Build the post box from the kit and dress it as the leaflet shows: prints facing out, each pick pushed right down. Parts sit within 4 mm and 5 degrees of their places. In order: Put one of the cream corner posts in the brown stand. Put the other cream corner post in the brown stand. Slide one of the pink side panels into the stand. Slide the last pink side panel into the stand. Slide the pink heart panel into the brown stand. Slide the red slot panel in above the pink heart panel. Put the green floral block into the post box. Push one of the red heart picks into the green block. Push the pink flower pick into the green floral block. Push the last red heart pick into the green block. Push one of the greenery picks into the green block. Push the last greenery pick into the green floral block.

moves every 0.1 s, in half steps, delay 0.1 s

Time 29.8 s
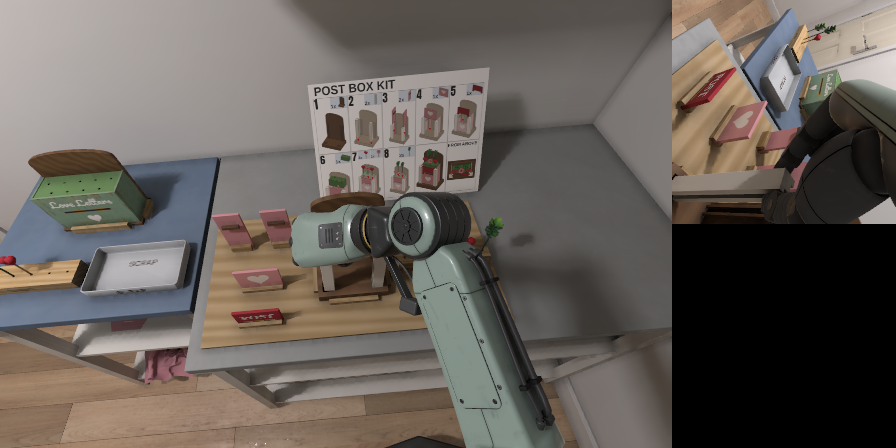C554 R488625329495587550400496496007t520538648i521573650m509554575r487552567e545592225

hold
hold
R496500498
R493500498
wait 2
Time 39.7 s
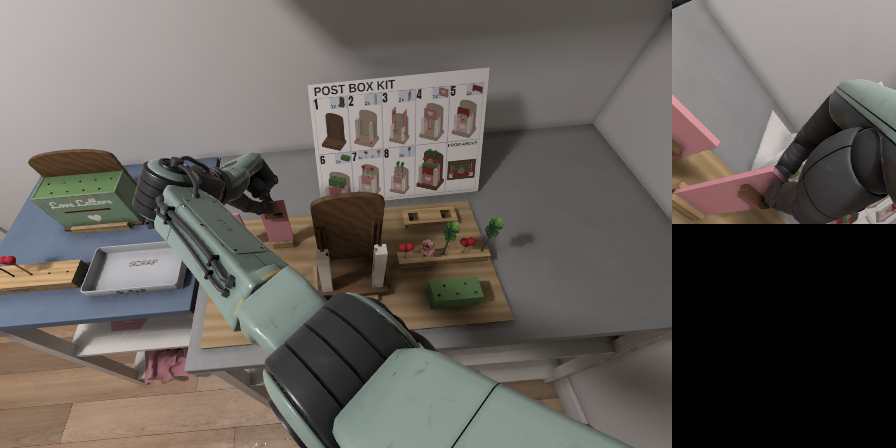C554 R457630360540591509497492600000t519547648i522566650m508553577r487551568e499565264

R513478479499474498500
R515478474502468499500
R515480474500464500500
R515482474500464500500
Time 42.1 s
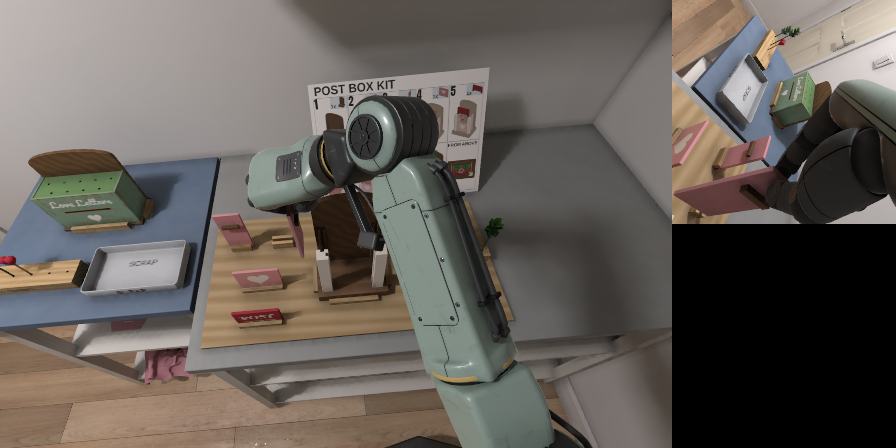C554 R477602336492591541400492500000t519547648i522566650m508554576r487551567e537587244

R544452503
R532478507
R516504507
R507510505
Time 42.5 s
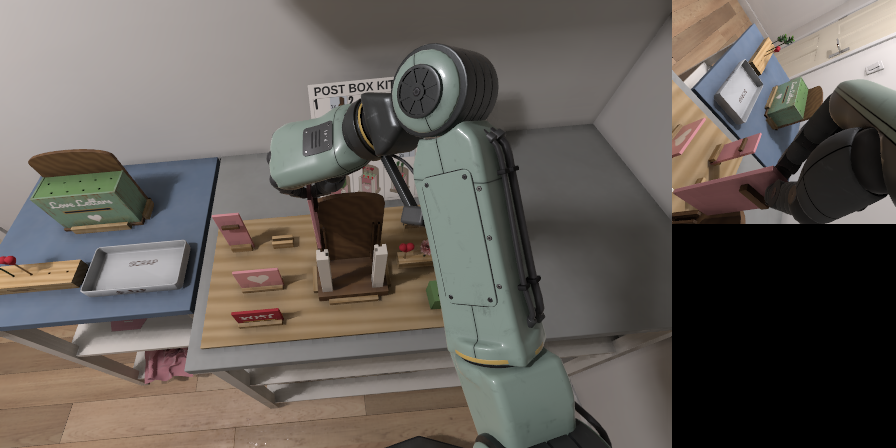C554 R486592336491591541400491498000t519547648i522566650m508554576r487551567e539587247

R503504500
hold
hold
R500504500498504501500
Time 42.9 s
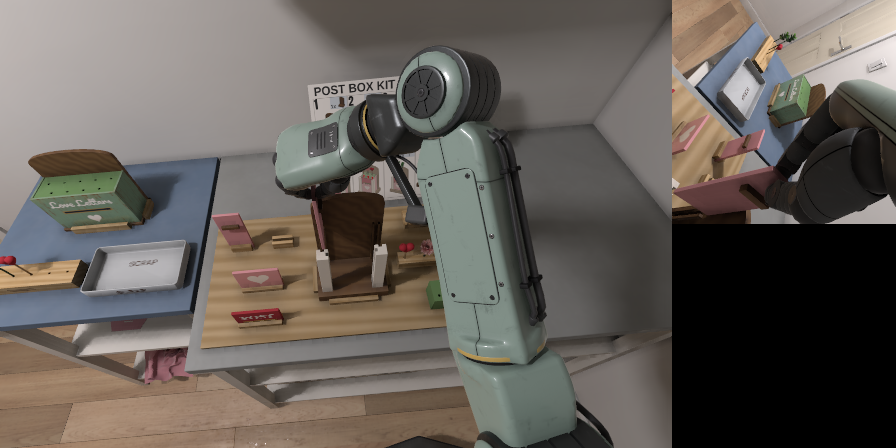C554 R487593336492591540400492499000t519547648i522566650m508554576r487551567e540587247

R502508499498506504500
R502506499501504504500
hold
hold
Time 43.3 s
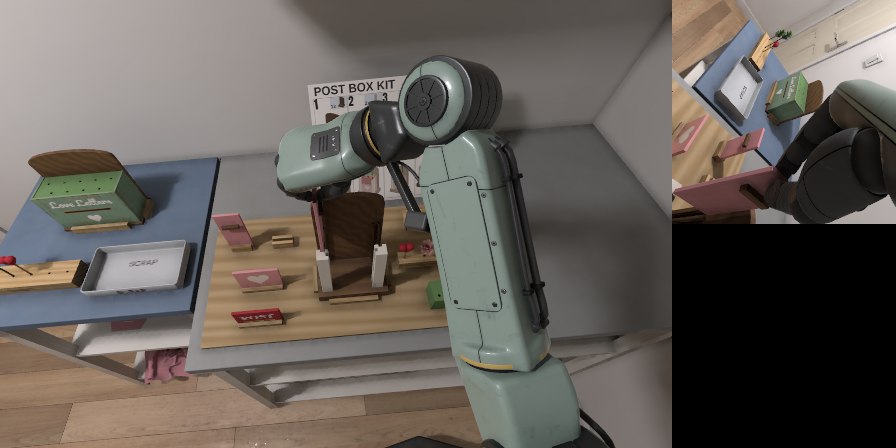C554 R487595336491591540401490502000t519547648i522566650m508554576r487551567e540587246

hold
R498502501
R498504501
R498506501
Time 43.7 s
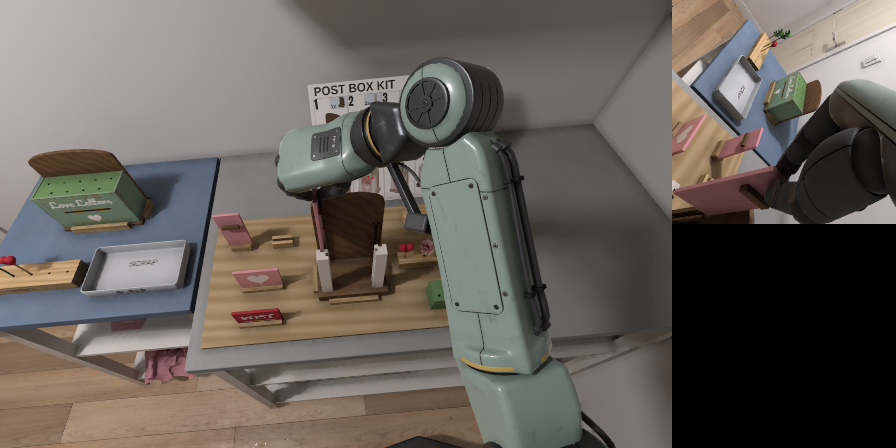C554 R487595336491591541401490502000t519547648i522566650m508554576r487551567e540587245

R498506501
R500506500
R500506500
hold
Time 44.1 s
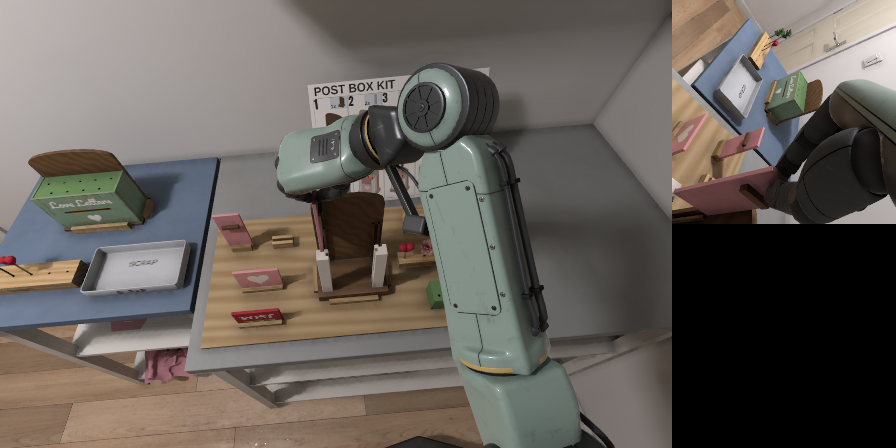C554 R486596336491591541401490502000t519547648i522566650m508554576r487551567e540587245

hold
hold
R502522499
R502548499
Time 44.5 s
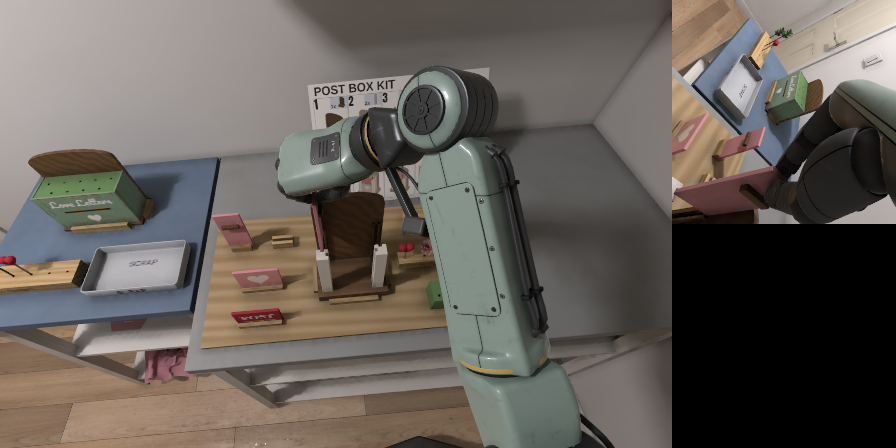C554 R486597336491591541401489502000t519547648i522566650m508554576r487551567e540588245

R502568499
R500578500
R502586499
R500586500
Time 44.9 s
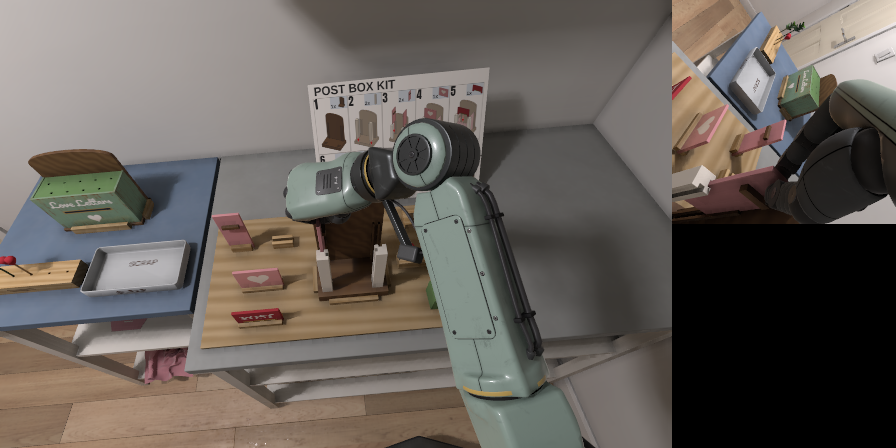C554 R487613336491591540401490502000t519547648i522566650m508554576r487551567e542589239

R500576497
R500560497
R500542500
R500526500
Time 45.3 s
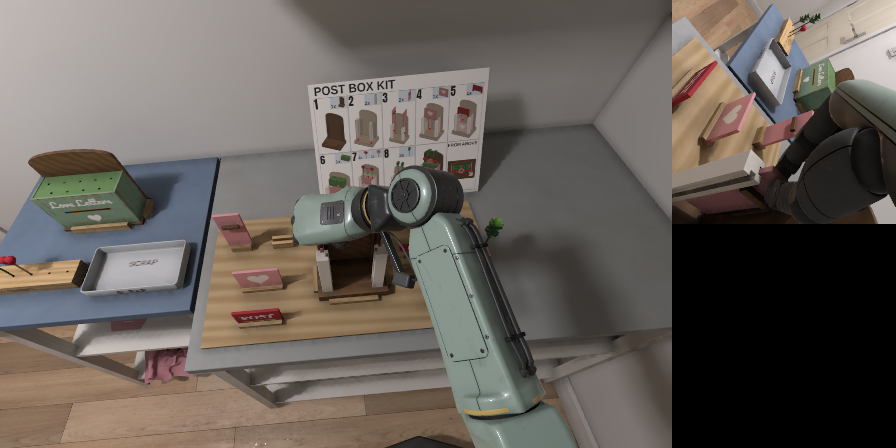C554 R487628336491591540401490502000t519547648i522566650m508554576r487551567e543590235

R500512500
R500504500
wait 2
Rt501506498i501494498
R500498500t501500500i500499500
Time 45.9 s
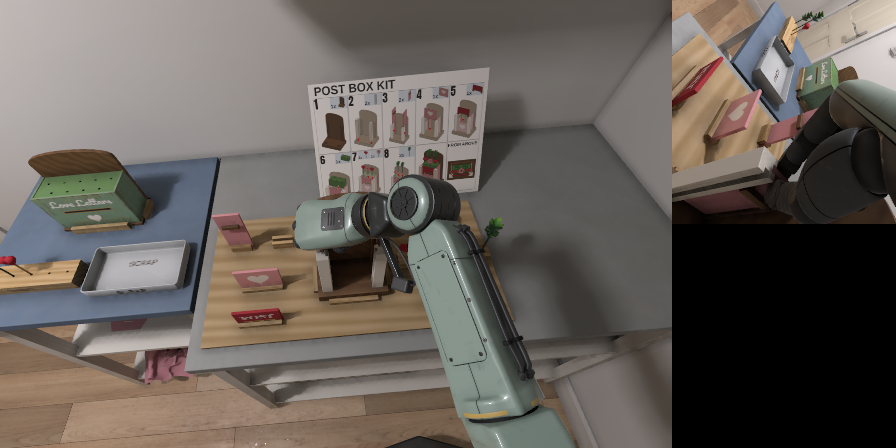C554 R487631336491591541401490502000t519546649i522567650m508554576r487551567e543590235

Rt500499500i500501500
R500496500
Rt500499500i500501500
hold
Rt500495500i499505500m500500501r500500501
Rt500494500i499506500m500501504r500498506
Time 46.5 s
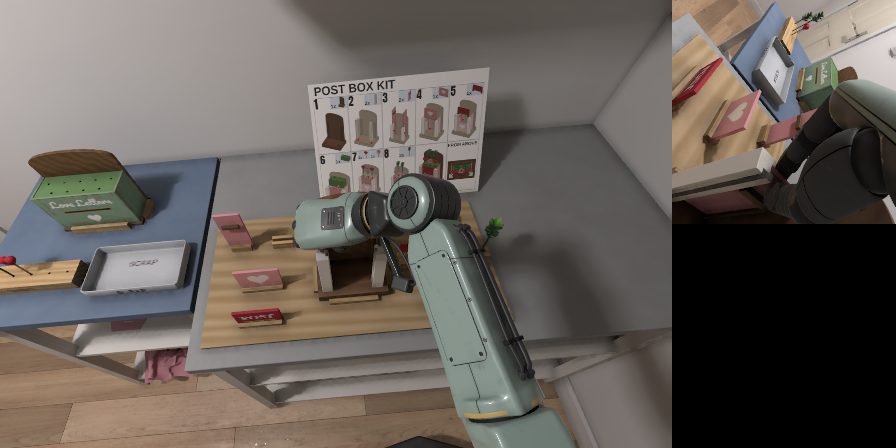C554 R487630336491591541401490502000t519544649i522568650m508554576r487551567e543590235

Rm500500506r500499506
Rm500499509r500499506
R500498500r500499506
R500482500m500501504r500499506
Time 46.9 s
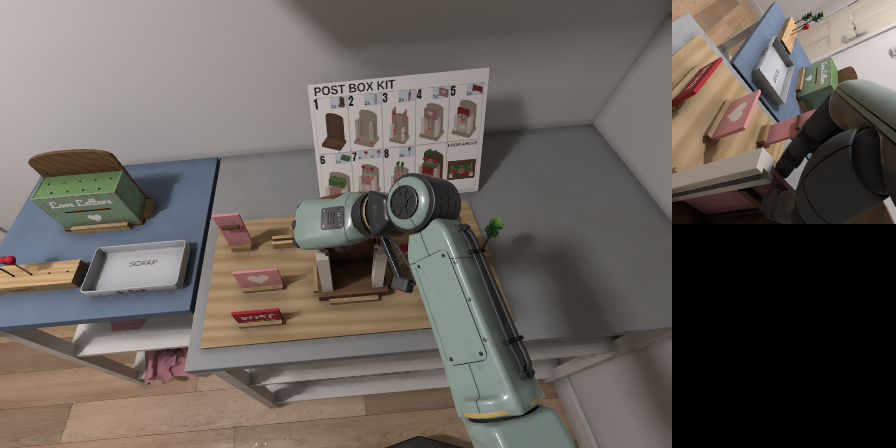C554 R487630336491591541401490502006t519539649i521574651m508554582r487550573e543590235

R500466500m500500503
R497460503496504501500t501497500i500502500
R491462505492512499500t500497500m500499503
R479468509486518499500
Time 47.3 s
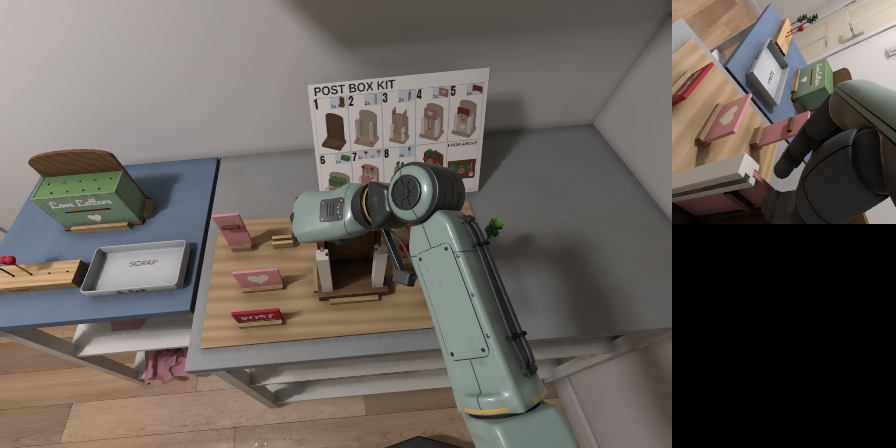C554 R486624336491591540401489503007t519538649i521574651m508553588r487549579e543590236

R467474517483524501500
R461484519480528501500
R461490519478530502500
R463494518480530504500
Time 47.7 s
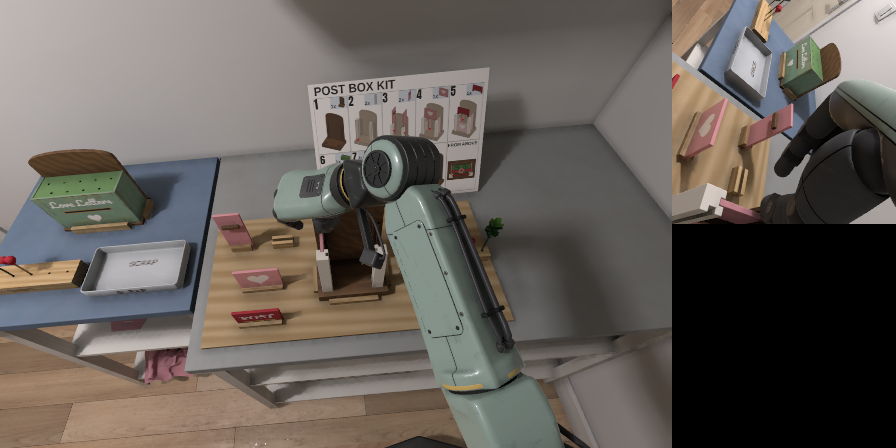C554 R480619339497596529403491522010t519535649i521576651m508553589r487549579e539588242

R466496518481530505500
R467498517481530508500
R467498517481528508500
R470500517482528510500
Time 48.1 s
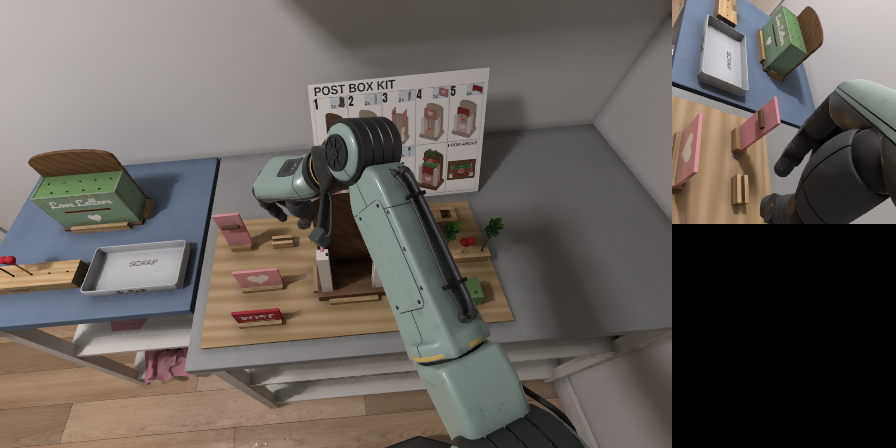C554 R473618342499599513411493545010t519535649i521576651m508553589r487549579e534585249

R470502517482530510500
R472504516482530510500
R472500516483528511500
R474502516485528513500
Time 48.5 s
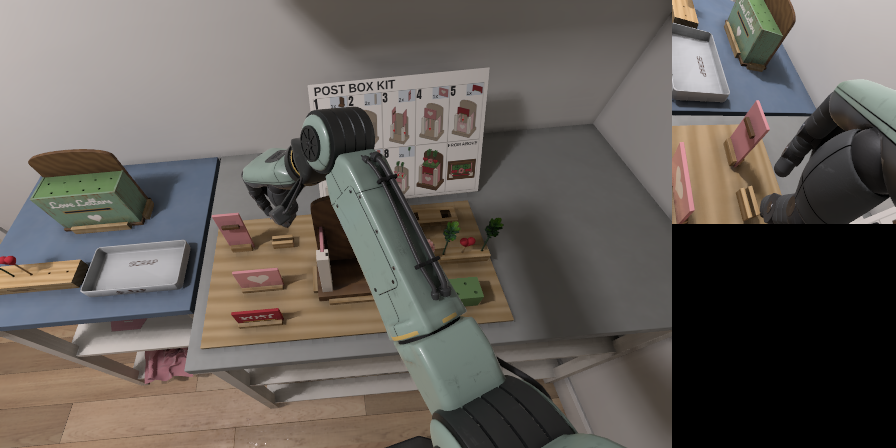C554 R466619345493600499424495564010t519535649i521576651m508553589r487549579e530583254

R474504516486530514500
R475506513484530516500
R472506513486530517500
R472506513488530517500
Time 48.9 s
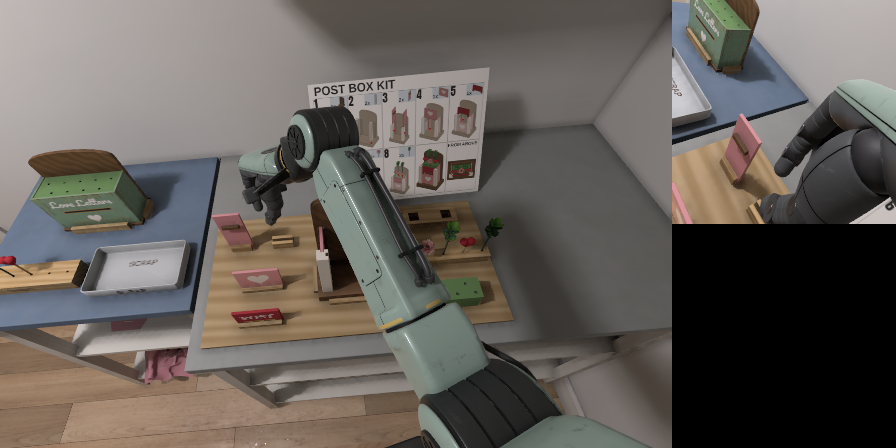C554 R459619348481598489440497580010t519535649i521576651m508553589r487549579e528581257

R473506515488530517500
R473506515488528517500
R473508515490528519500
R472510513493530519500
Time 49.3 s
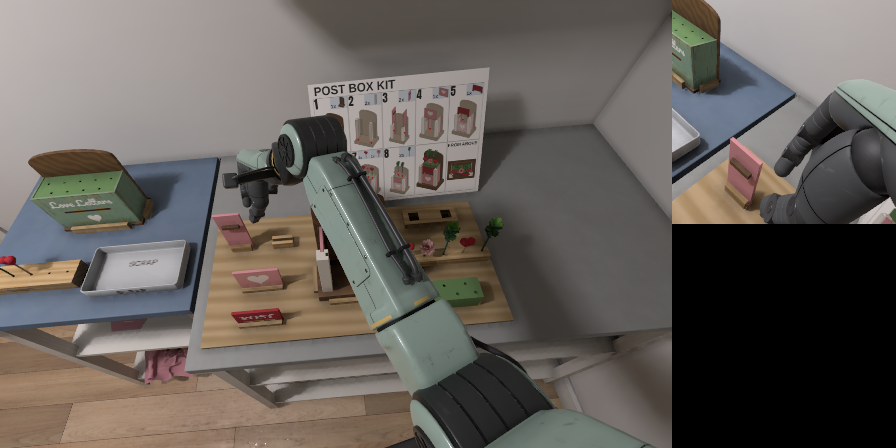C554 R452621351466593485460500592010t519535649i521576651m508553589r487549579e526580257

R471512511494530521500
R468514511494528521500
R469514513494528521500
R467516514497528521500
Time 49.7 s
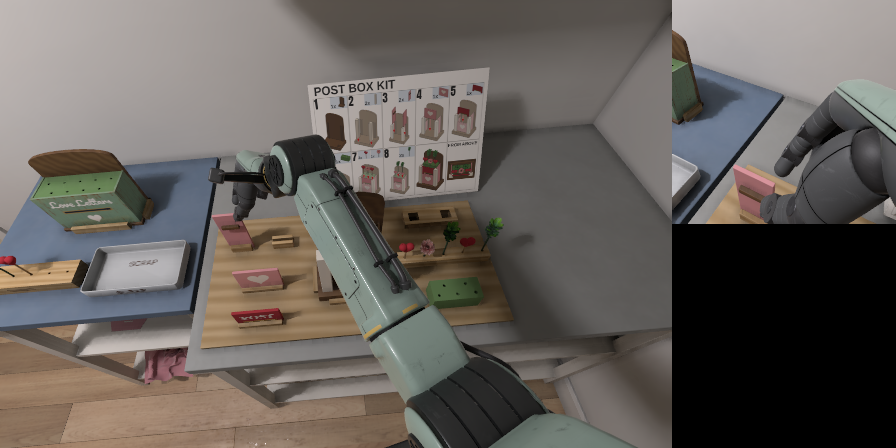C554 R445623354449586489481501598010t519535649i521576651m508553589r487549579e525580256

R466518512498526520500
R472520510500522516500
R480518507500516513500
R490512503499510506500
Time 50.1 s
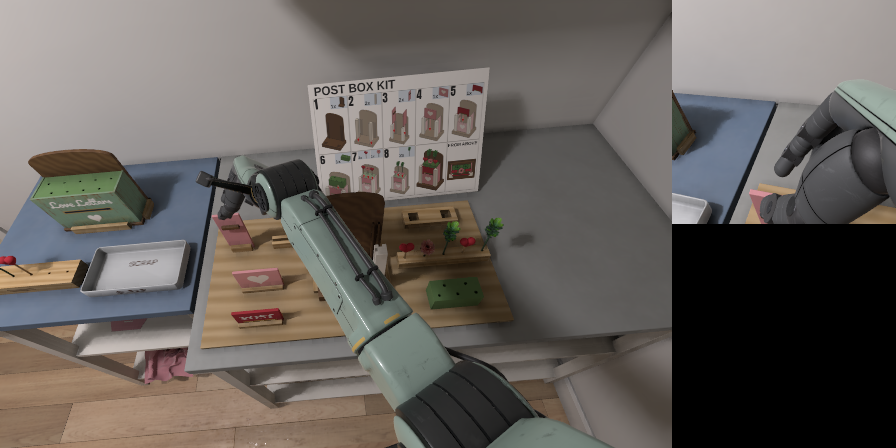C554 R437626358436577498499503600010t519535649i521576651m508553589r487549579e523580255

hold
hold
hold
R502518499
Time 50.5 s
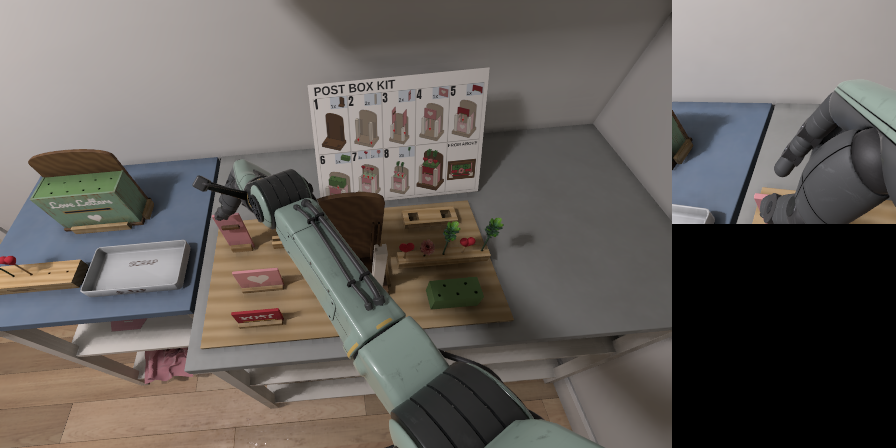C554 R436628358434575500504503600010t519535649i521576651m508553589r487549579e522580255

R502538499
R500542500
R500532500503500500500
R500518500
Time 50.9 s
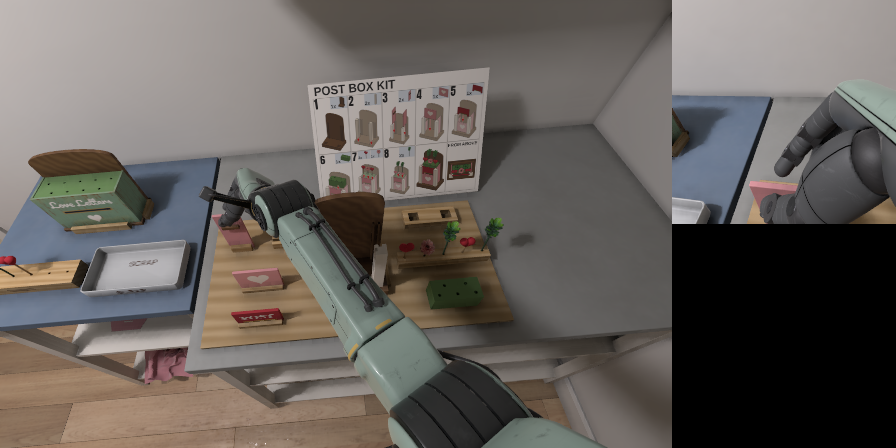C554 R436634358434575500504503600010t519535649i521576651m508553589r487549579e522580256

R502506499500500500500
hold
Rt500503500i500497500
Rt500506500i500494500
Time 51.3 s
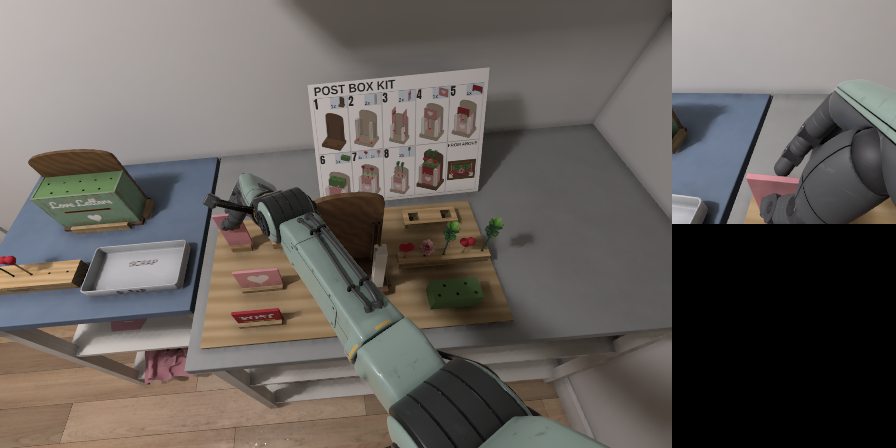C554 R436636358434575501504502600010t519535649i521576651m508553589r487549579e522580256

Rt500506500i500494500
Rt500505500i501493500
Rt500505500i501493500
Rt500505500i501493500
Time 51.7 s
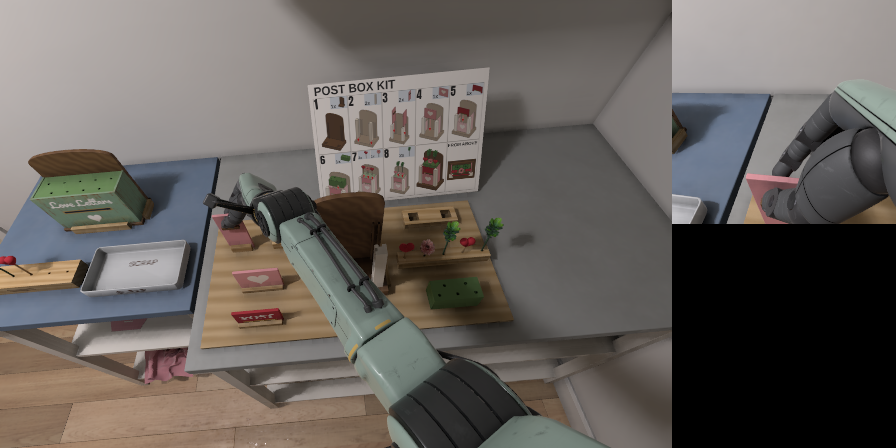C554 R436636358434575501504502600001t519541649i521570651m508553589r487549579e522580256

Rt500505500i501494500
Rt500502499i501495498
Rt501507497i502491497m500500498r500500498
Rt501513495i502488495m500499496r500500496
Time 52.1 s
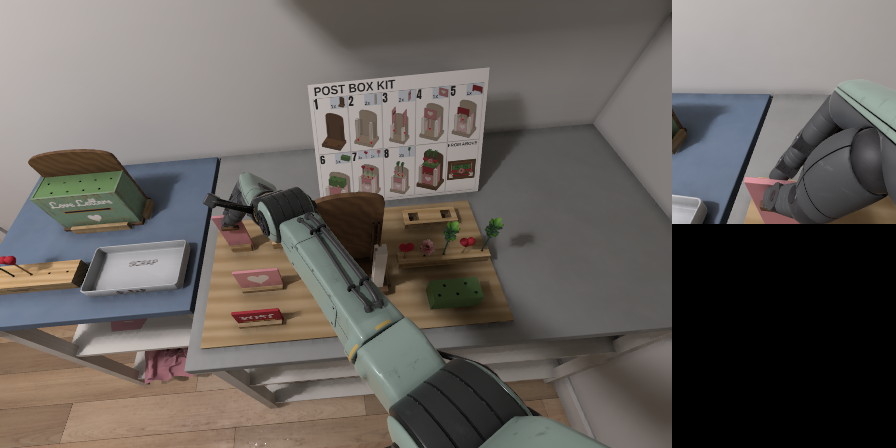C554 R436636358434575501504502600000t519543650i522565651m508553589r487549579e522580256

Rt502515495i502489495
Ri501490496m500500496r500500497
Rt501514496m500500496r500500497
Rm500500496r500500497
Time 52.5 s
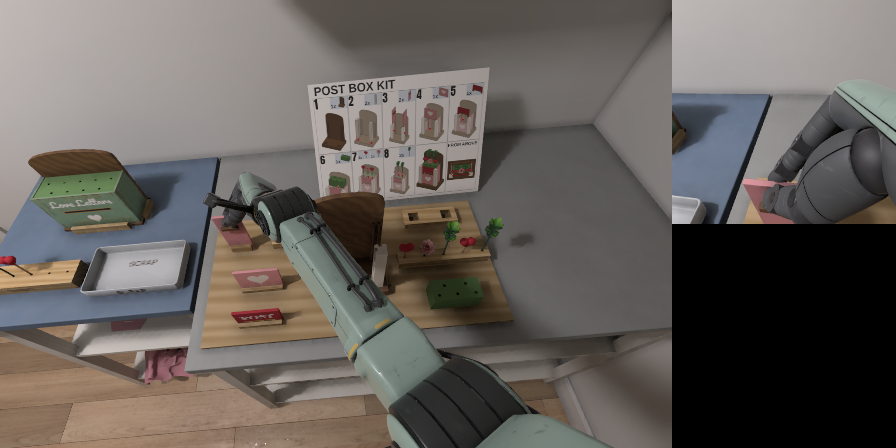C554 R436636358434575501504502600000t520543649i523562650m508552585r487549575e521580256

Rm500500496r500500497
R500500500m500500496r500501497
R501498504
R499492508t502515495i502491496m500500497r500501497
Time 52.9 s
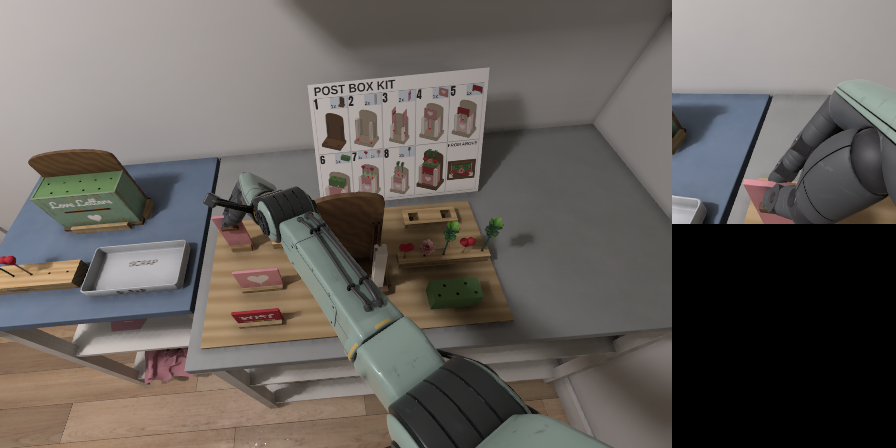C554 R436636359434575501504502600000t519543649i522562650m508552580r487549572e521580256

R499474508
R503458503m500501498r500501497
R511454488500504500500
R522456474500512500500
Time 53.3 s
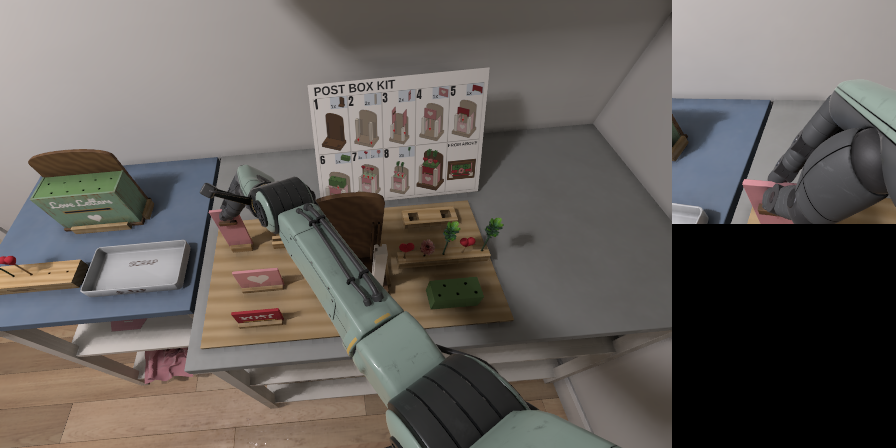C554 R436631360434575501504502600000t520542649i523561650m508553577r487550569e522579256

R534458459500518500500
R542456450500524500500
R549454443500530500500
R555452441500534500500
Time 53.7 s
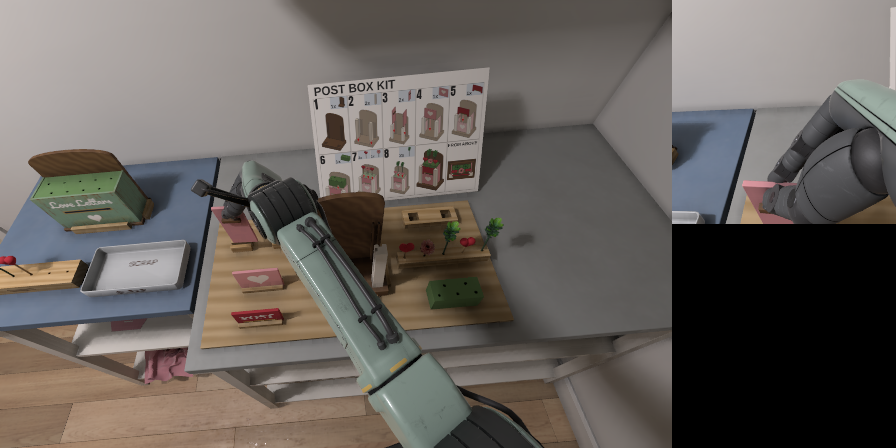C554 R443621352435576510517502599000t520542649i523561650m508553576r487551567e527585245

R556452443500536500500
R555454447500538500500
R553458451500538500500
R552458457500538500500
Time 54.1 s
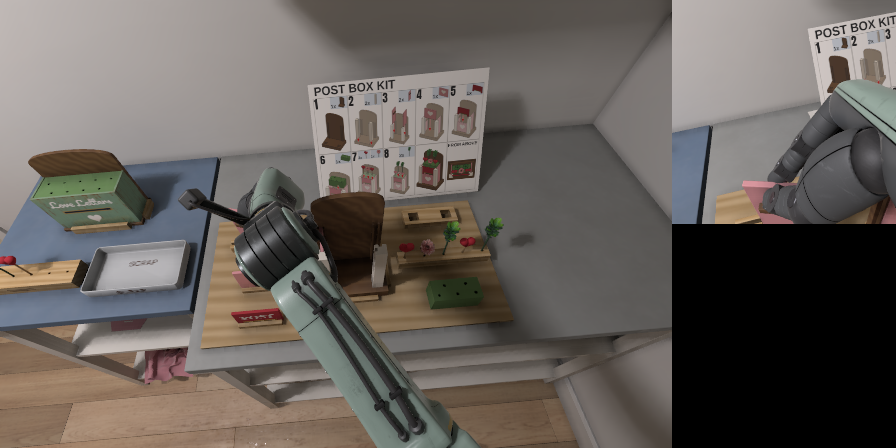C554 R456611341440575527543502590000t520542649i523561650m508553576r487551567e534590231

R553458461499538498500
R553460464499536498500
R554460468500536500500
R555460472499538498500t503515495i501492497m500501499r500501500
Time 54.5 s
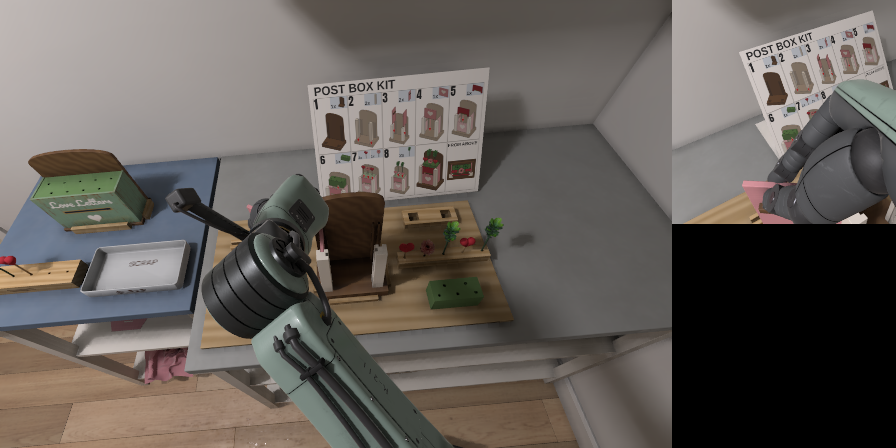C554 R469601332450575543567501575000t520542649i523561650m508553576r487551567e536591226

R557460478499538498500
R558458486499538498500
R562458493499538498500
R565460500499538498500
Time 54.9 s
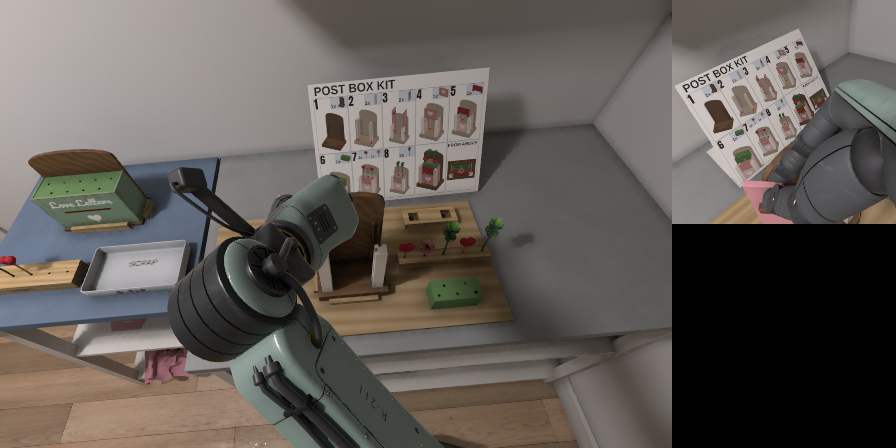C554 R482592328464575556585502553000t520542649i523561650m508554576r487552567e535591226

R570464509499538498500
R574466517500540500500
R575476528500538500500
R579490539499536498500
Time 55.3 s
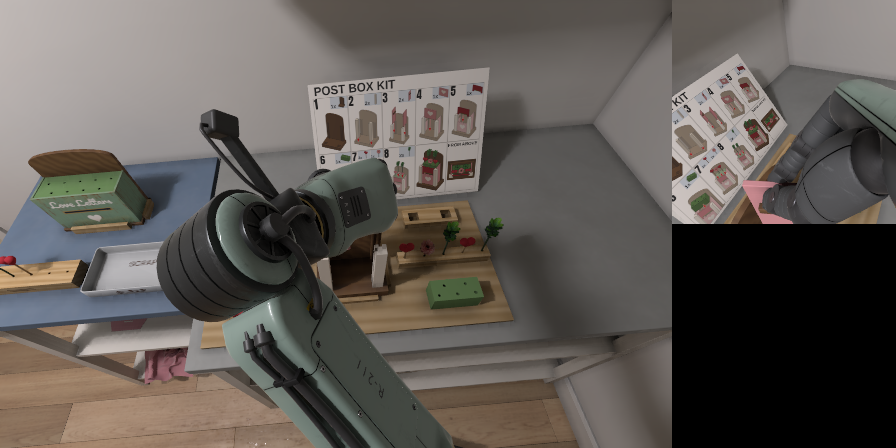C554 R498584329481575563596502527000t520542649i523561650m508554576r487552567e531590230

R568514538499534498500
R548540530500528497500
R527552520500520497500
R509548508500512500500
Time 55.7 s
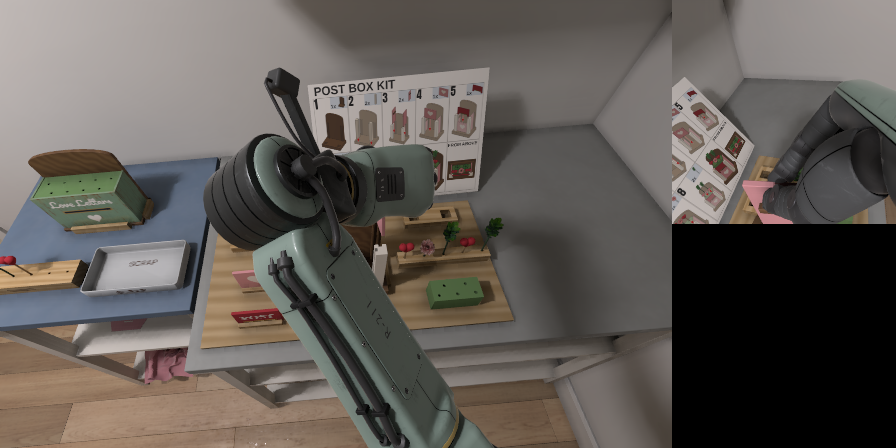C554 R513586337497575566600502503000t520542649i523561650m508554576r487552567e530589236

R502530499500506500500
R500512497
R500502500t504516495i501493497
hold
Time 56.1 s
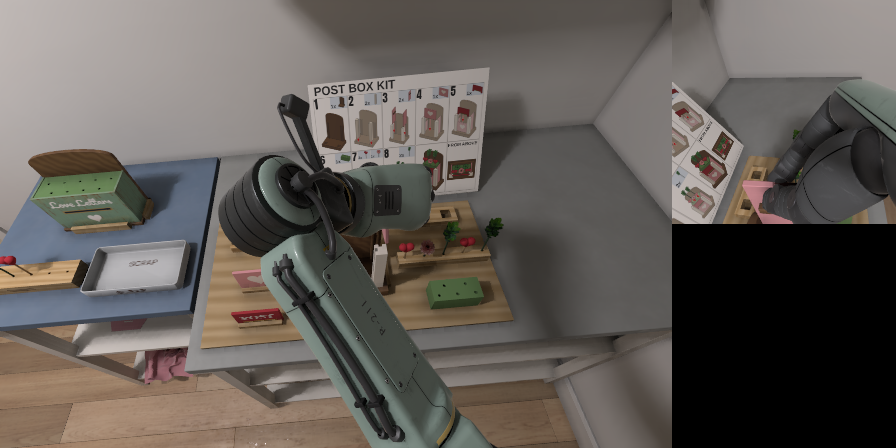C554 R514593338501575566600502497000t520542649i523561650m508554576r487552567e531589236

hold
R500500500500502503500
R500502500498504507500
R500504500499506508500
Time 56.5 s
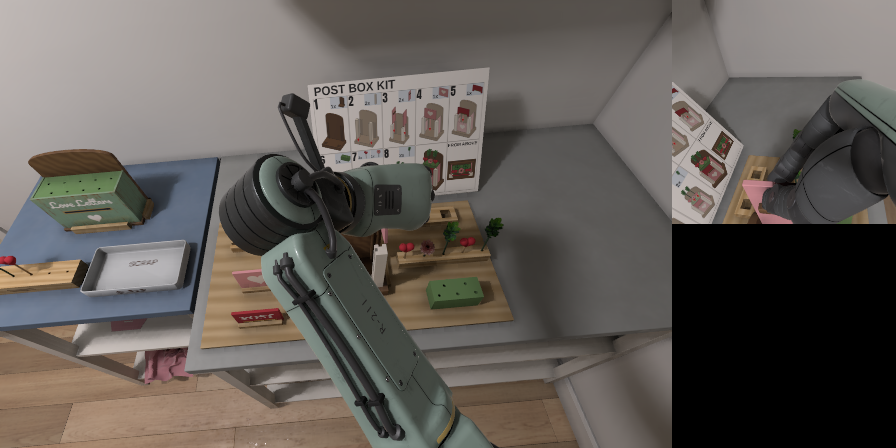C554 R514594338501575566600502497000t520542649i523561650m508554576r487552567e531589236

R500506500499506508500
R500504500499504506500
R500500500500502503500
hold
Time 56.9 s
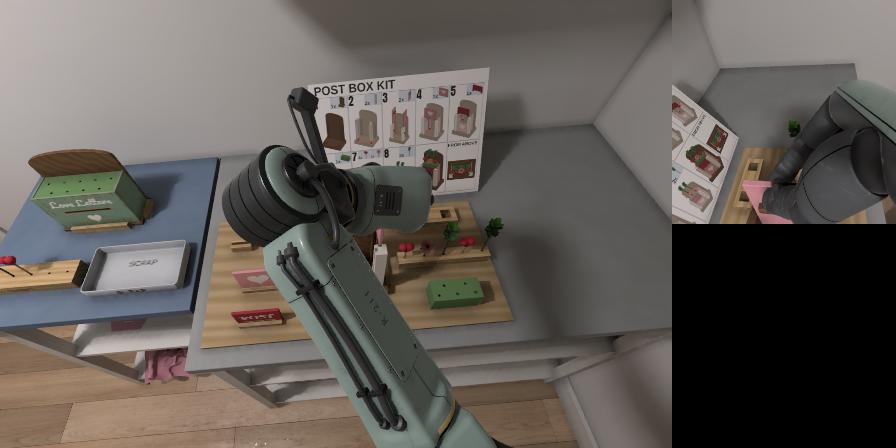C554 R514595338499576565599508493000t520542649i523561650m508554576r487552567e530588237

hold
R500500500
R501502502
R503504500
R503504500
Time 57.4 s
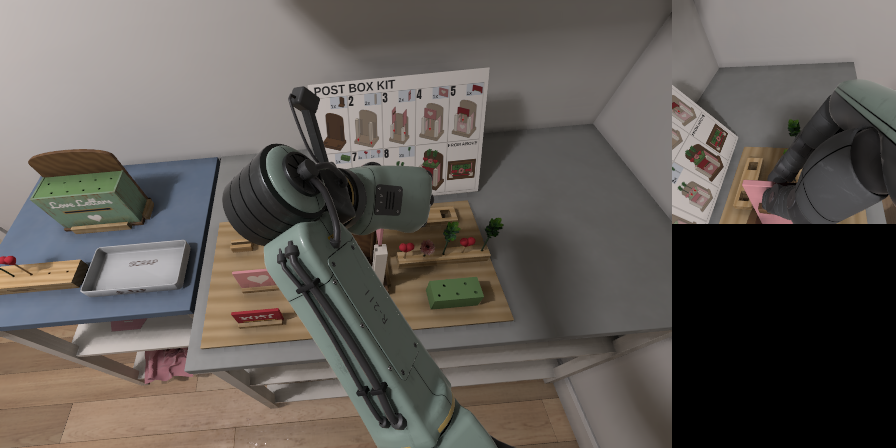C554 R514595338499576565599508492000t520542649i523561650m508554576r487552567e530588237

R502504499
R500506500
R500508500
hold
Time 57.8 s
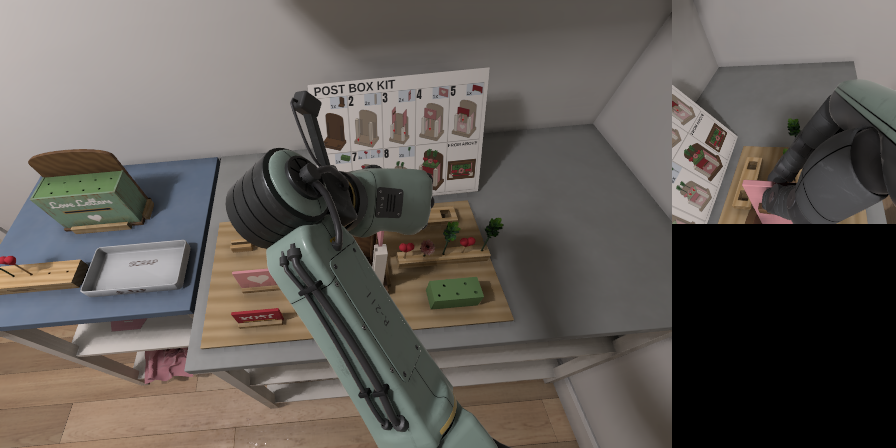C554 R514596338499576565599508492000t520542649i523561650m508554576r487552567e531589237

hold
hold
R499522498500498500500
R497548500500496497500
